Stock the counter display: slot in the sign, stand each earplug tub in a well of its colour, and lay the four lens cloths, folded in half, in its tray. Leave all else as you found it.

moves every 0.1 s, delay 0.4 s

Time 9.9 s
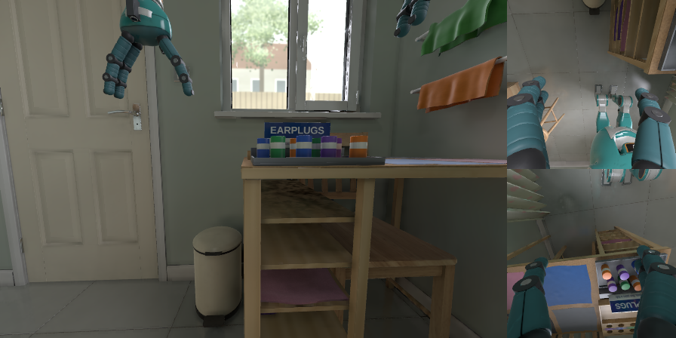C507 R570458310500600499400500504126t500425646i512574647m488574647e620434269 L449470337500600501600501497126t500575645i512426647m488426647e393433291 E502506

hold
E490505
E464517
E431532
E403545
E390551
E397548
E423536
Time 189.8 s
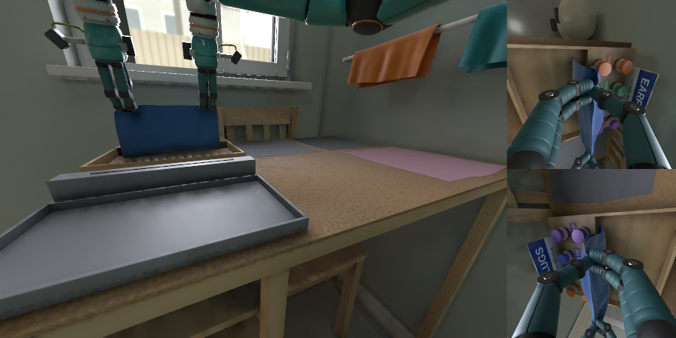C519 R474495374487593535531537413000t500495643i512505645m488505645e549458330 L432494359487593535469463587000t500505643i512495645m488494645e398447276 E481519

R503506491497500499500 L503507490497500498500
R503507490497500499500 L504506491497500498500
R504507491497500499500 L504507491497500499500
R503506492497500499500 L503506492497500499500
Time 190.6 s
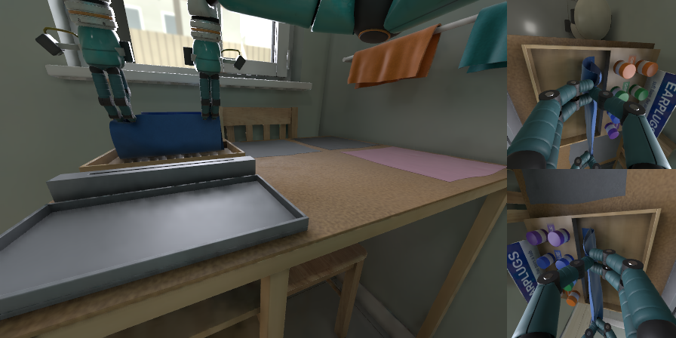C519 R477500366490596527532529410000t500495643i512505645m488505645e552461330 L435500351490596527468472590000t500505643i512495645m488494645e396447275 E481519

hold
hold
hold
hold
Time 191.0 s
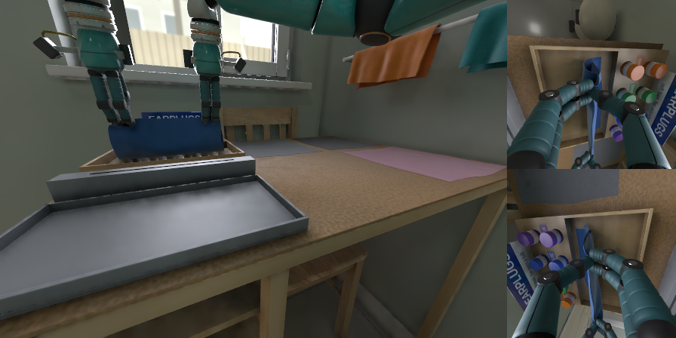C519 R478502364491596525532526409000t500495643i512505645m488505645e553461330 L436501348491597524468474591000t500505643i512495645m488494645e395448274 E481519

R501502498499500500500 L501502499499500500500
R501503497498500499500 L502504497
R502505496 L502506496499500499500
R502507494498500499500 L502507495498500499500
R502509493498500499500 L502508493497500499500
R502510493498500499500 L503509492497500499500
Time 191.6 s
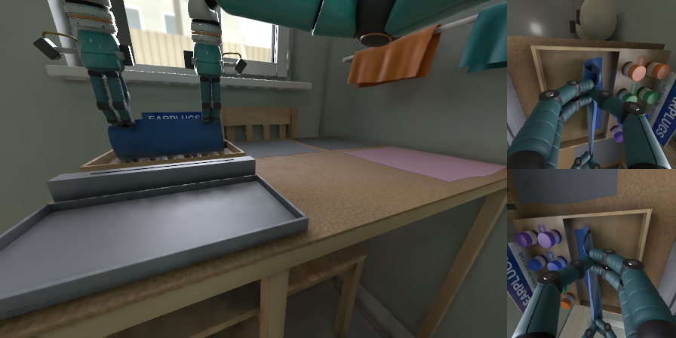C519 R478503363491597524532525409000t500495643i512505645m488505645e553462330 L436502348491597524467475591000t500505643i512495645m488494645e395448274 E481519

R503510493497500499500 L503510492497500499500
R503510492497500499500 L503510492497500499500
R503510493497500499500 L503510493497500499500
R503510493496500499500 L502511493497500498500
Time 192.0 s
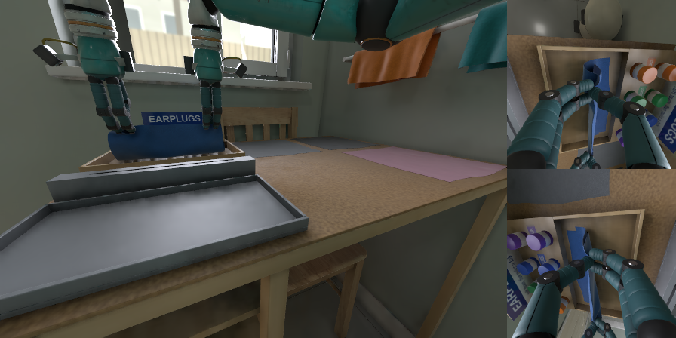C519 R479506360493597521533522408000t500495643i512505645m488505645e553463330 L437505345492598521467478592000t500505643i512495645m488494645e394449274 E481519

R502510493496500499500 L502511493497500498500
R502511494497500499500 L502511493496500499500
R502511494496500498500 L503510494496500499500
R502510495496500498500 L502510495496500499500
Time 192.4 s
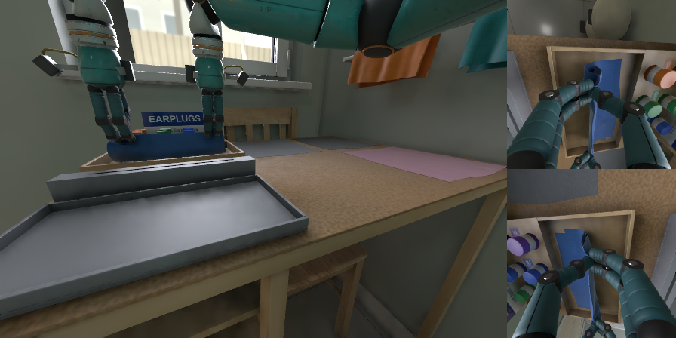C519 R480510357494598516533517407000t500495643i512505645m488505645e554466330 L439510342494598516467483593000t500505643i512495645m488494645e394451274 E481519

R501509496497500499500 L501509496497500499500
R501508497497500499500 L501508497497500499500
R501506498 L502505498498500499500
R501504498499500500500 L501504498499500499500
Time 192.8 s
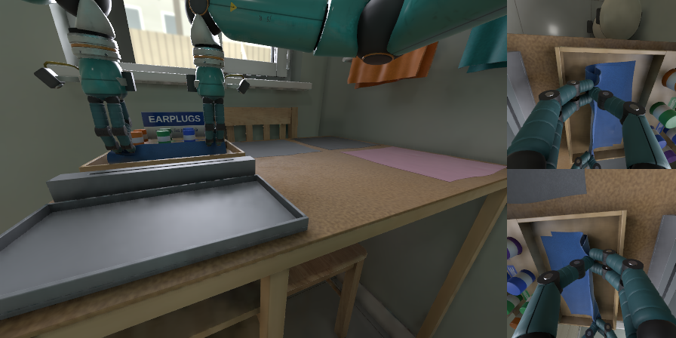C519 R481515354496599510533511406000t500495643i512505645m488505645e554468330 L440514339496599511466489594000t500505643i512495645m488494645e394454274 E481519

R501502499499500500500
hold
hold
hold
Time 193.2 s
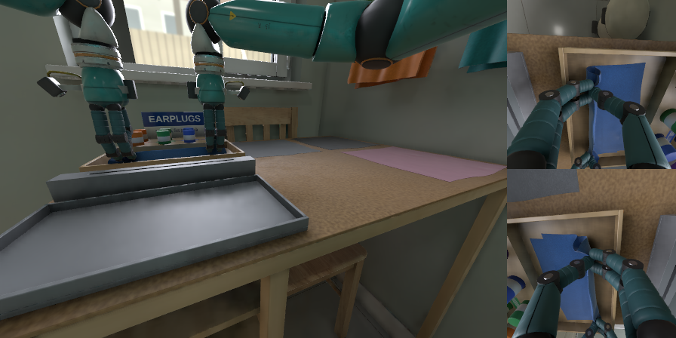C519 R481518353497600507533508406000t500495643i512505645m488505645e554470330 L440518338497600507466493594000t500505643i512495645m488494645e394456275 E481519

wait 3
Rt500512494i500491496m500490495 Lt500489494i500509496m500510496
Rt500501499i500500499m500500499 Lt500499499i500500499m500500499
Rt500490502i500510501m500510501 Lt500511502i500490501m500491501
Rt500486502i500513501m500513501 Lt500514503i500488502m500488502
Rt500487503i500512502m500512502 Lt500513503i500489502m500489502
Rt500494501i500506501m500506501 Lt500506501i500494501m500494501
Lm500498500
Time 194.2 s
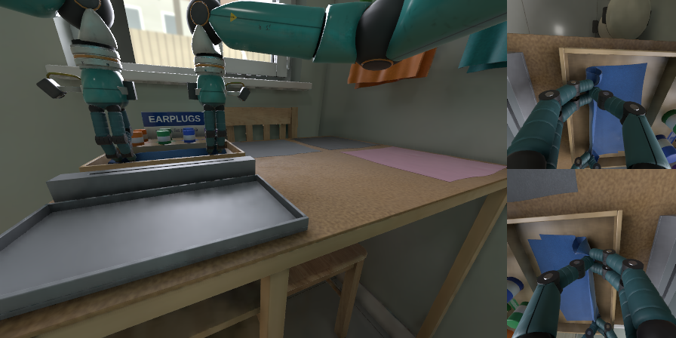C519 R482518352497600506533507406000t500494643i512505645m488505645e554470330 L440518337498600507466493594000t500506643i512494645m488493645e394456275 E481519

hold
R500500499
L501500499
hold
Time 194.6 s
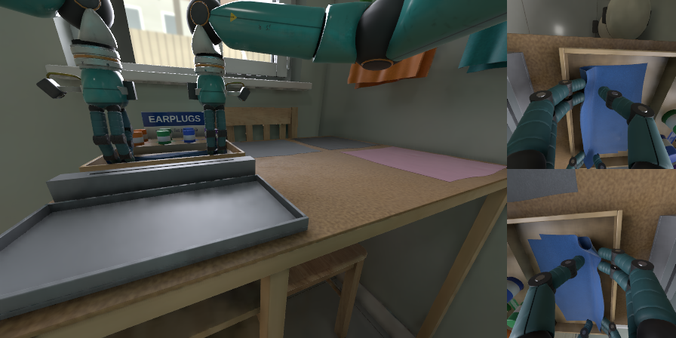C519 R482518352497600506533507406019t500481645i512517646m488517647e554470330 L440518337498600507466493594018t500519646i512483646m488483647e394456275 E481519

R501500499 L500500499
hold
hold
hold
R500496500 L500496499
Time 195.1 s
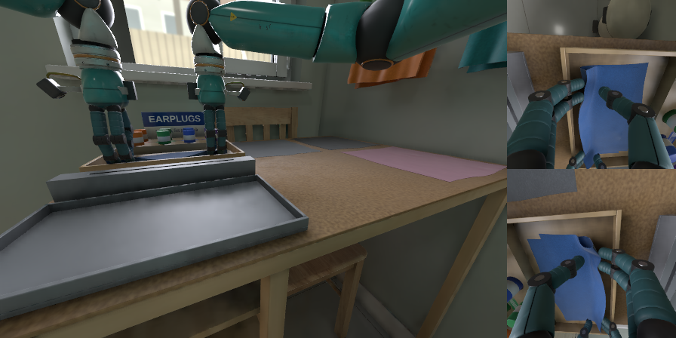C519 R482518352497600506533507406020t500481645i512518647m488518647e554470330 L440518337498600507466493594020t500519645i512482646m488482647e394456275 E481519

R500492499 L501492499
R500487499 L501487500
R500484500 L500484500
R500480501499500500500 L499480501499500500500
R499478501 L499478502498500499500
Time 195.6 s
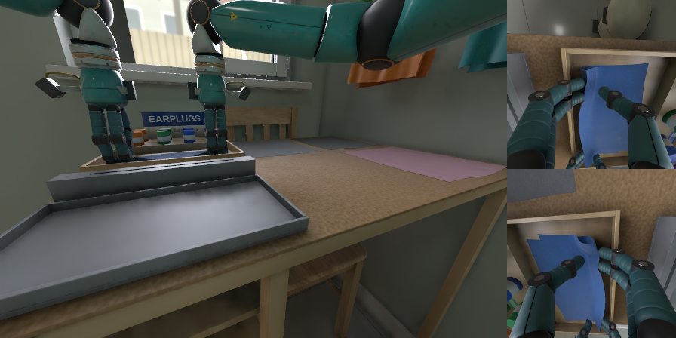C519 R482518352497600506533507406020t500481645i512518647m488518647e555470330 L440517337498600507466493594020t500519645i512482646m488482647e393456274 E481519

R499479502499499499500 L500478503
R499480502498499499500 L500480502499500500500
R500483501e495485500 L499483501499500500500
R500485501e497484500 L500485502499500499500
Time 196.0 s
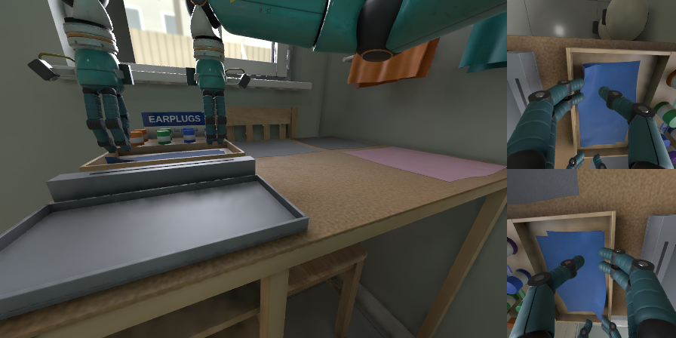C519 R482511352497600506533506406020t500481645i512518647m488518647e554466330 L440510337497600506466493594020t500519645i512482646m488482647e394453274 E481519

R500489501e499487499 L500489501e504492500
R500493501499500499500e498489499 L500492501499500500500
R500496501
R499499500500500500500
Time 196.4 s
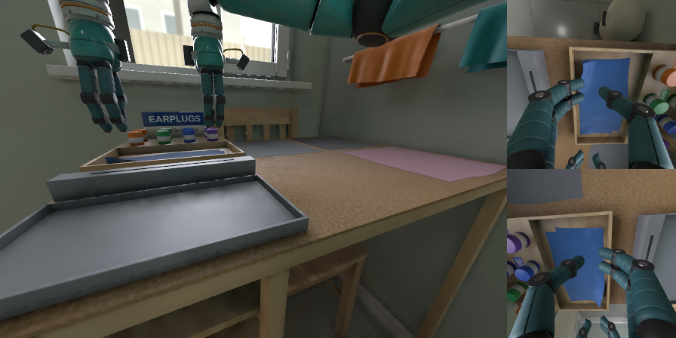C519 R482502353498600504534504406020t500481645i512518647m488518647e552461330 L440501338498600504466495594020t500519645i512482646m488482647e395449275 E481519

hold
hold
R500501501500503500500t500496500i500504500m500505500 L499501501t500496500i500504500m500504500
R499501502500507500500t500487500i500513500m500513500 L498503502499500500500t500495500i500505500m500505500
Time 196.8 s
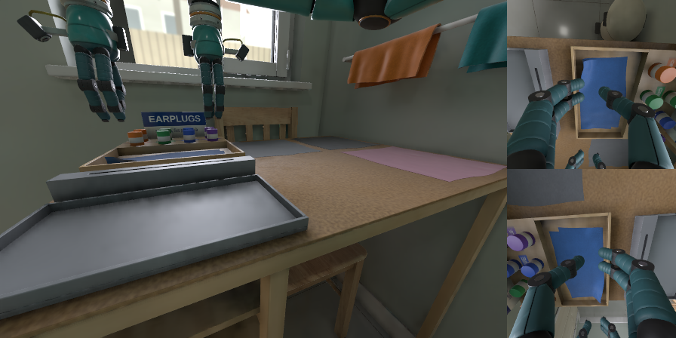C519 R482499353499600503534503406020t500481645i512518647m488518647e551456330 L440498338499600503466497594020t500519645i512482646m488482647e396447275 E481519

R498501503499510500500t500480500i500520500m500520500 L497506503498500499500t500495500i500505500m500505500
R498501503499512500500t500475500i500525500m500525500 L496507504497500499500t500495500i500505500m500505500
R497501504499515500500t500477500i500524500m500524500 L495508505497500499500t500495500i500505500m500505500
R497501505500517500500 L495509505497500499500t500495500i500505500m500505500
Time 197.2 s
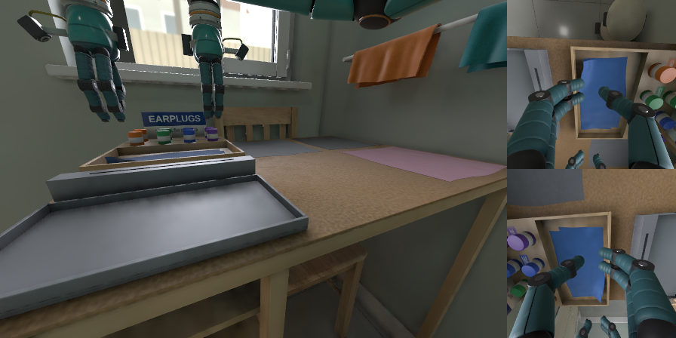C519 R481498353499600503532503405022t500480645i512519647m488519647e551456330 L440498338499600503466497594019t500518645i512482646m488483647e396447275 E481519

R497501505500518500500m500508499 L495509505496500499500t500495500i500505500m500505500
R497502505499518500500 L495509505496500498500t500495500i500505500m500505500
R497502505499517500500 L495509505497500498500t500499500i500501500m500501500
R497501504499517500500 L495509505497500499500t500494497i500505498m500505498
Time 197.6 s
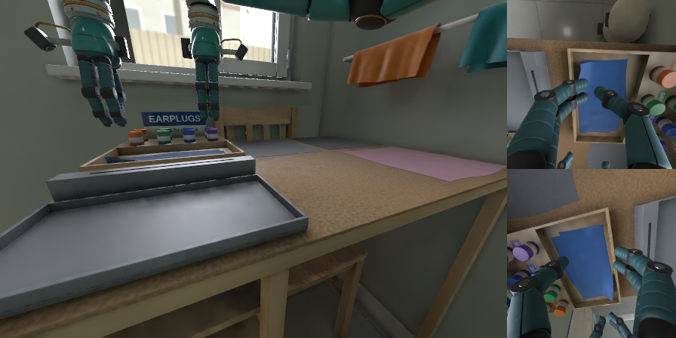C519 R480499355499600502514502401074t500454646i512545647m488545647e549456330 L438501340500600499466501594006t500512645i512488647m488489647e398448277 E481519

R497501504499517500500 L495509506497500499500t500487493i500510495m500511495
R497502505499518500500 L495509506497500499500t500481490i500515493m500516493
R497502505500518500500 L495509505497500499500t500485492i500512494m500513494
R497501505500517500500 L495509505496500499500t500492496i500506497m500507497
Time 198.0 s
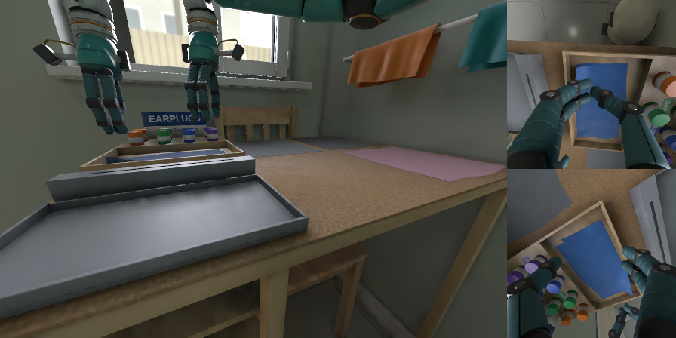C519 R479500357500600501487501401089t500447646i512553647m488553647e547456329 L436505342503600493466507594000t500507645i512493647m488494647e400451279 E481519

R497501504500517500500 L496509505496500499500t500499500i500501500m500501500
R496503504499517500500 L496510504497500498500t500502501i500499501m500499500
R495504505499518500500 L497513502496500498500
R494505505500518500500 L499515500495500499500
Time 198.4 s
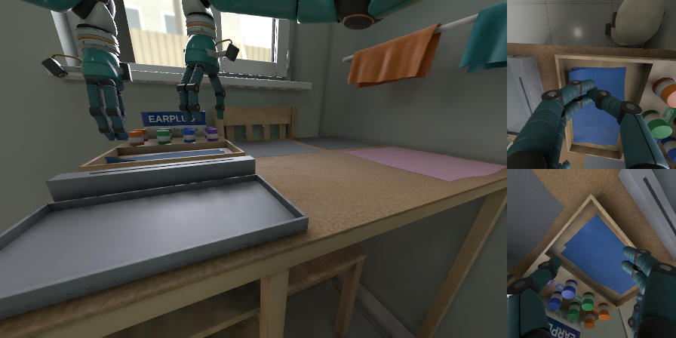C519 R478500359500600500463500407089t500446646i512553647m488553647e544456329 L434508344504599489466512593000t500502643i512497645m488497645e403454281 E481519

R494506505501517500500 L500515499495500499500
R494507505500517500500 L501515498496500498500
R494507504500517500500 L502513494497500498500
R494508503500517500500 L504509490498500499500m500501500
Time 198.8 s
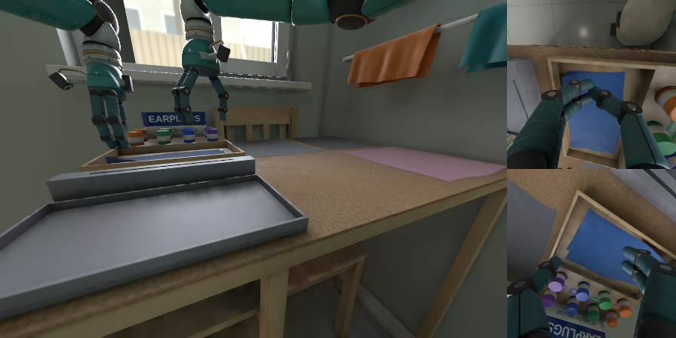C519 R476501361500600499437500422089t500446646i512553647m488553647e541457328 L432514346507598482467520592000t500504644i512495646m488496646e407457284 E481519

R494508502500517500500 L506504485
R494507502500515500500 L506501483499500500500i500501500
R495505502500511500500 L506500484t500492496i500507497m500507497
R497504501500508500500 L505500487t500485492i500513494m500513494
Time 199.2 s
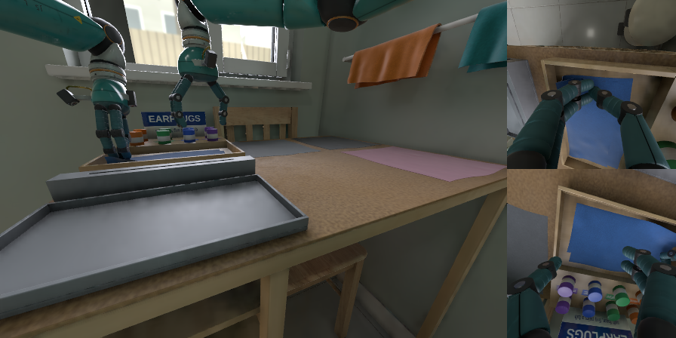C519 R474504363500600500421500439089t500446646i512553647m488553647e537458328 L433519345509597476467526591000t500504644i512495646m488496646e409462285 E481519

R498503501500505500500 L504500490t500482490i500515492m500515492
R498502500500503500500 L503500493
L501500496
Li500513493
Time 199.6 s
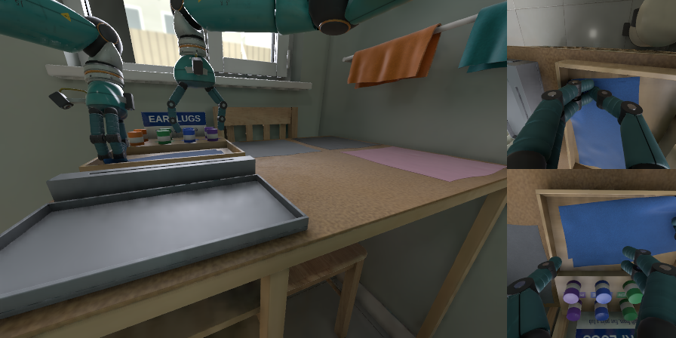C519 R471507364500600500408500461089t500446646i512553647m488553647e534459327 L435521337509596474467528590000t500504644i512496646m488496646e403462282 E481519

hold
hold
hold
hold
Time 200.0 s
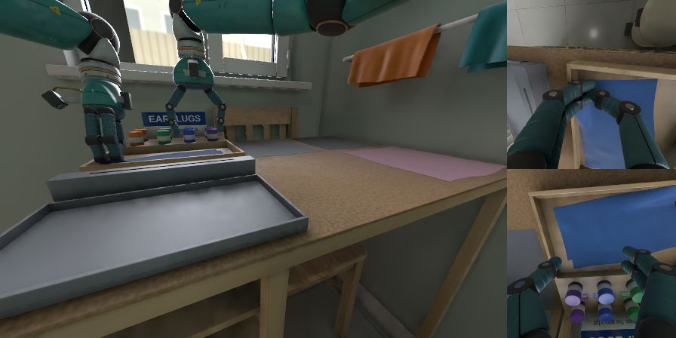C519 R470508364500600500406500466089t500446646i512553647m488553647e533459327 L436521334509596474467528590000t500501643i512498645m488498645e400461280 E481519

R498502500 L500497501
R497504499 L500492501t500491493i500508495m500508495
R496507498500500501500 L500488501t500508500i500492500m500492500
R496509498 L499485501t500525502i500482501m500482501
R496510499 L499482500502500501500t500523503i500476502m500477502
R496510499 L498479500504500502500t500520502i500480501m500480501
R498510499 L498479499506500502500
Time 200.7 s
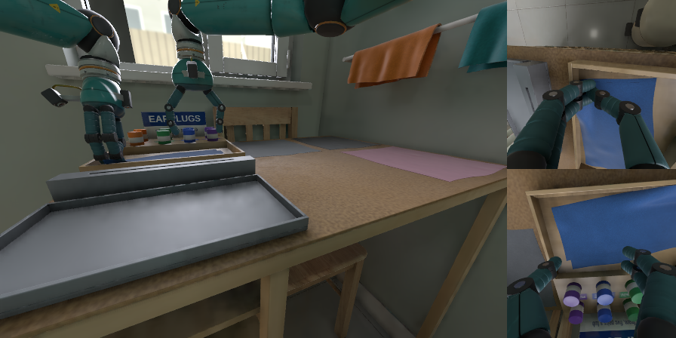C519 R470509364500600500406500466089t500446646i512553647m488553647e533460326 L436520334509596474467528590000t500501643i512498645m488498645e401461280 E481519

R499510499 L498479499506500502500i500495500m500494500
R499509500 L497479499506500502500t500502500
R498510500 L497478499507500503500
R499510499 L497478499507500503500
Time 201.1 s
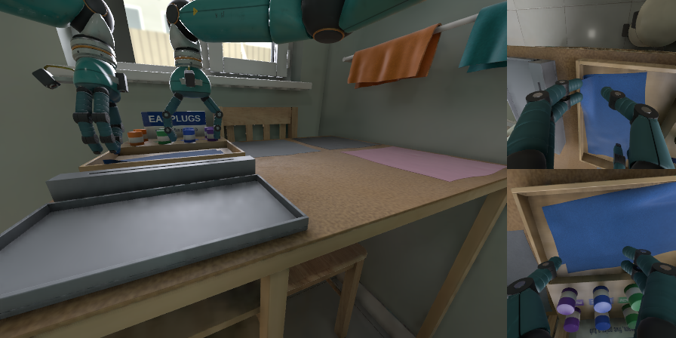C519 R468513364499600500406499466089t500446646i512553647m488553647e532462326 L436512334508597477467524591031t500525645i512476647m488477647e399457279 E481519

R499510499 L498480499506500502500
R499508500 L498482500506500502500
R499507500 L498484500505500502500
R500506500 L499486500504500502500
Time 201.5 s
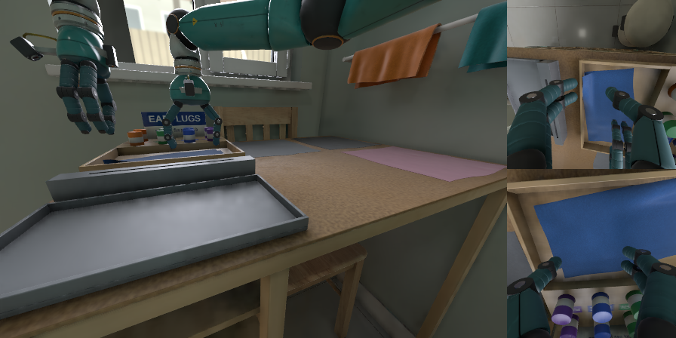C519 R467517363499600500406499466089t500446646i512553647m488553647e532464326 L435502334504599487466514593041t500530645i512472646m488471647e396451276 E481519

R500505500 L499490499503500501500
R499503500 L499494500
R499502500 L499496500501500500500
R500502500
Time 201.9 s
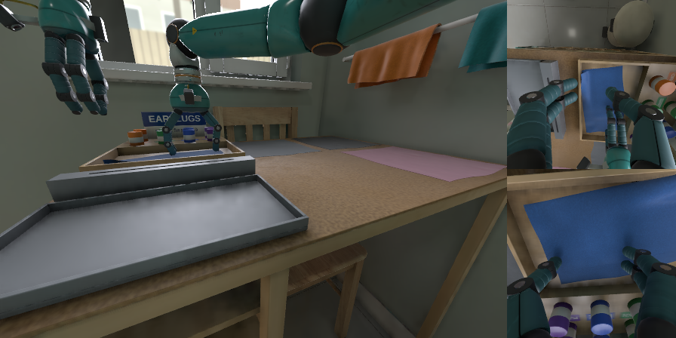C519 R467521363499600500406499466089t500446646i512553647m488553647e531466326 L434495334502600496466505594041t500530645i512472646m488471647e393446273 E481519

hold
hold
hold
R500501501
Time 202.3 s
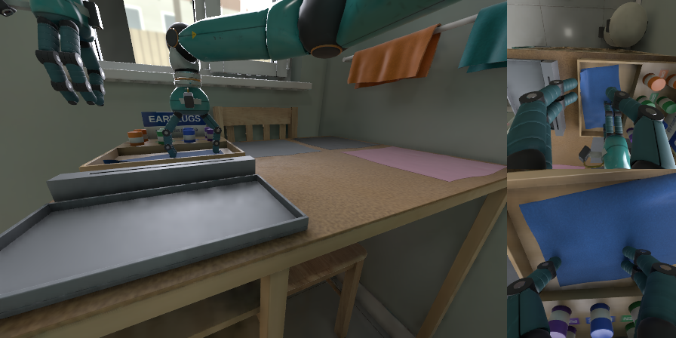C519 R467522363499600500406499466090t500446645i512553647m488553647e531467326 L433491334500600500466501594041t500530645i512472646m488471647e393445272 E481519

R499501502
R498501502
R498501503
R498501503
R498501503
R498501503
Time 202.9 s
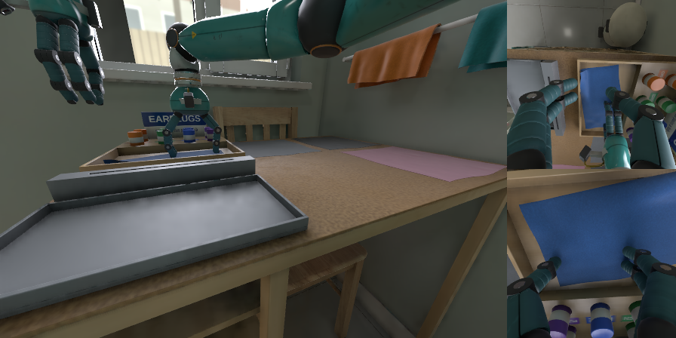C519 R467522364499600500406499466090t500446645i512553647m488553647e531467326 L433491334500600500466500594041t500530645i512472646m488471647e393445271 E481519

hold
R499501501
R499501501
hold
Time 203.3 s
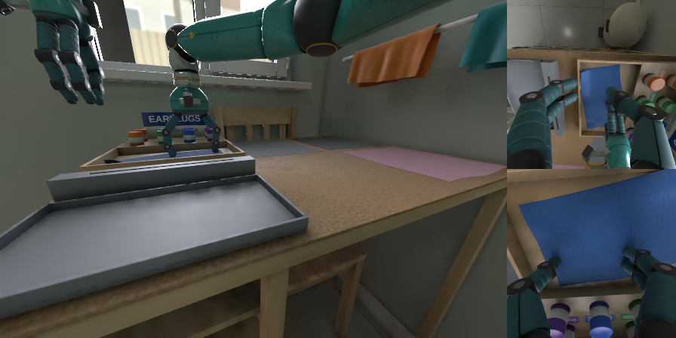C519 R466522365499600500406499466090t500446645i512553647m488553646e529467325 L433491334500600500466500594041t500530645i512472646m488471647e393445271 E481519

hold
R500501500500501501500
R500501500500502501500i500500499
R501501501500503500500
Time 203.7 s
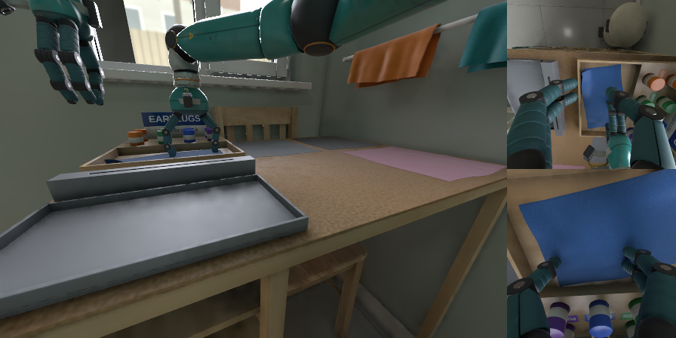C519 R465522365499600500406499466090t500446645i512553647m488553646e528466325 L433491334500600500466500594041t500530645i512472646m488471647e393445271 E481519

R501501501499503500500t500499500i500501500
R502501500499504501500i500500501
R502501500500505501500
R502501501500505500500
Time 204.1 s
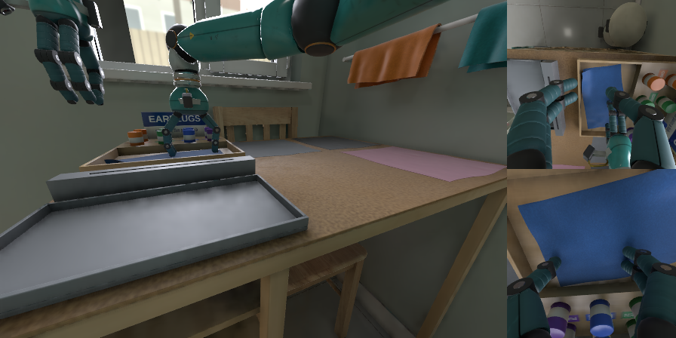C519 R465522365499600500405499468090t500446645i512553647m488553647e528467325 L433491334500600500466500594041t500530645i512472646m488471647e393445271 E481519

R502501501500505500500
R502501500500504501500t500500501
R502501500500503501500
R501501500499502500500
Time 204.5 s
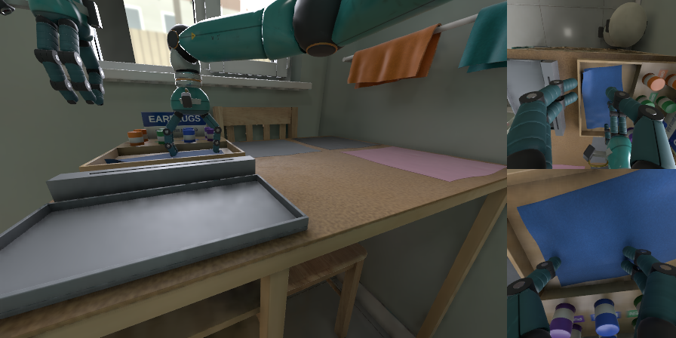C519 R466522365499600500403499474090t500445645i512553647m488553647e529467325 L433491334500600500466500594041t500530645i512472646m488471647e393445271 E481519

R501502500499502500500
R500502500
hold
hold
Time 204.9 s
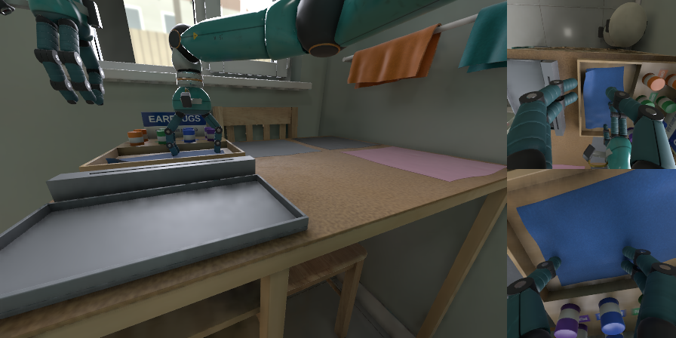C519 R467522366499600500402499479090t500445646i512553647m488553647e530467326 L433491334500600500466500594041t500530645i512472646m488471647e393445271 E481519

R500496500t500500499 L502499500
R500489500 L503497499
R500481500 L505496497e501494499
R502477500 L507495496
R511478504 L510494495
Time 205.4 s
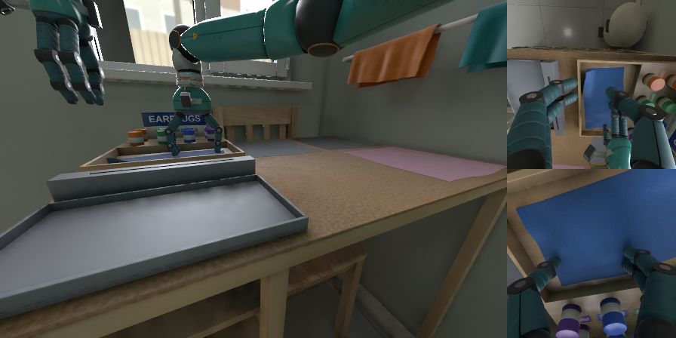C519 R467522366499600500402499481090t500445646i512553647m488553647e530467326 L433491334500600500466500594041t500530645i512472646m488471647e393445271 E481519

R521483507500499500500 L514495494500501500500
R528490510500498500500 L516495495
R531497510500498500500 L516495495
R532500510500498500500 L515496495
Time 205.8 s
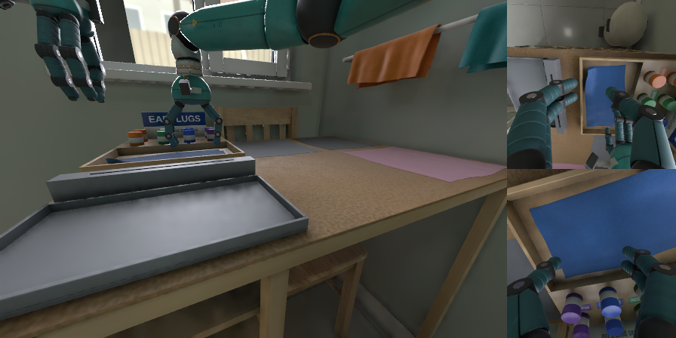C519 R462518362499600499402499479090t500446645i512553647m488553647e526465324 L430491329500600500464500593041t500530645i512472646m488471647e390445267 E481519

R531501511500498500500 L515497496
R532500511500498500500 L515497496
R532500511500498500500 L515496495500501500500
R532501511500498499500 L515496495
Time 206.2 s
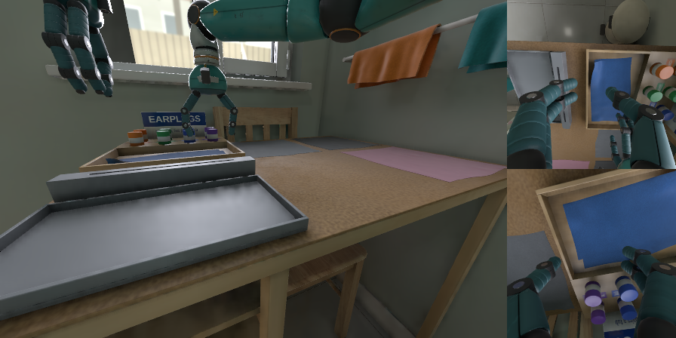C519 R479510369499600500402499479090t500445645i512553647m488553647e541461329 L442487330500600500467500594041t500530645i512472646m488471647e395442272 E481519

R531501510500498499500 L515497495
R532501510500498500500 L514497495
R532501511 L514496495
R531500511500498500500 L515496496
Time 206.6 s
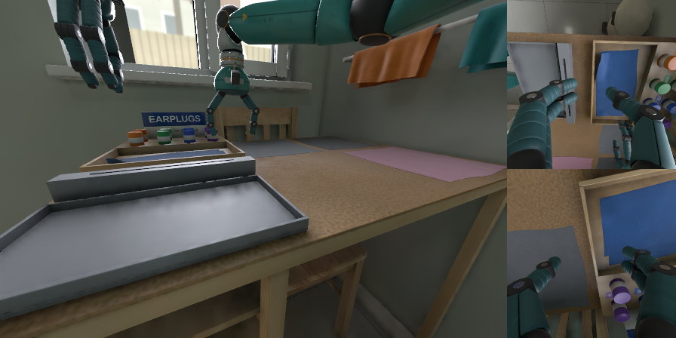C519 R488512371499600500404499474090t500445645i512553647m488553647e549463328 L444487325500600500466500594041t500530645i512472646m488471647e394442269 E481519

R531501510 L516497496500501500500
R530504510500498500500 L516496496
R528506509500498500500 L518496496
R521509506 L524496497
